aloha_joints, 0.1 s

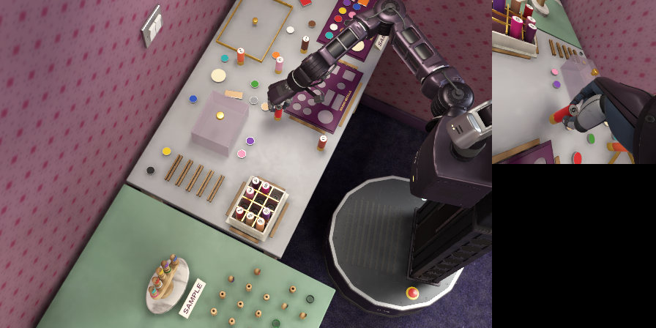R joints 89 55 -93 109 -110 54 -149, 526 -144 97, 0 0 -100, 87 50 0, 10, tips 13 22 104, 13 53 105, 5 36 59, -8 34 53, -17 33 48. Torso joints 547. Base. Camera 474 688 1801, 6 -35 -94, -98 -21 2
[1.548, 0.952, -1.620, 1.903, -1.928, 0.936, -2.595, 0.12, 0.013, 0.022, 0.104, 0.013, 0.053, 0.105, 0.005, 0.036, 0.059, -0.008, 0.034, 0.053, -0.017, 0.033, 0.048, 0.547, 0.000, 0.000, 0.000]

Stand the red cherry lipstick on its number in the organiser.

[1.695, 0.920, -1.619, 1.899, -1.804, 1.024, -2.598, 0.00, 0.013, 0.028, 0.103, 0.013, 0.048, 0.104, 0.005, 0.036, 0.056, -0.009, 0.034, 0.051, -0.017, 0.033, 0.046, 0.538, 0.000, 0.000, 0.000]
